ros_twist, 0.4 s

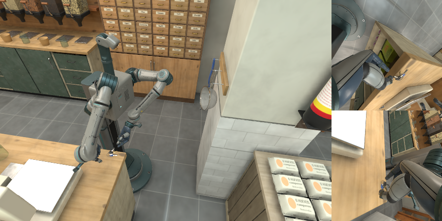R 220 -412 1005, 22 27 -94, -90 42 -10, 17, tips 15 22 122, 15 72 123, 6 37 87, -8 32 78, -18 32 70. L 213 -234 906, -14 -99 0, 1 0 100, 2, tips 15 -33 121, 16 -63 122, 6 -36 86, -9 -31 79, -18 -32 70. Camera 784 -766 1897, -29 67 -68, 91 42 2

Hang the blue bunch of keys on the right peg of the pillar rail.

right_twist: {linear: {x: 0.000, y: 0.000, z: 0.000}, angular: {x: 0.00, y: 0.00, z: 0.00}}
right_gripper: {position: 0.017}
right_thumb: {thumb_x: 0.000, thumb_y: 0.000, thumb_z: 0.000}
right_index: {index_x: 0.000, index_y: 0.000, index_z: 0.000}
right_middle: {middle_x: 0.000, middle_y: 0.000, middle_z: 0.000}
right_ring: {ring_x: 0.000, ring_y: 0.000, ring_z: 0.000}
right_little: {little_x: 0.000, little_y: 0.000, little_z: 0.000}
left_twist: {linear: {x: -0.004, y: -0.022, z: 0.000}, angular: {x: 0.00, y: 0.00, z: -0.02}}
left_gripper: {position: 0.003}
left_thumb: {thumb_x: 0.000, thumb_y: 0.000, thumb_z: 0.000}
left_index: {index_x: 0.000, index_y: 0.000, index_z: 0.000}
left_middle: {middle_x: 0.000, middle_y: 0.000, middle_z: 0.000}
left_ring: {ring_x: 0.000, ring_y: 0.000, ring_z: 0.000}
left_little: {little_x: 0.000, little_y: 0.000, little_z: 0.000}
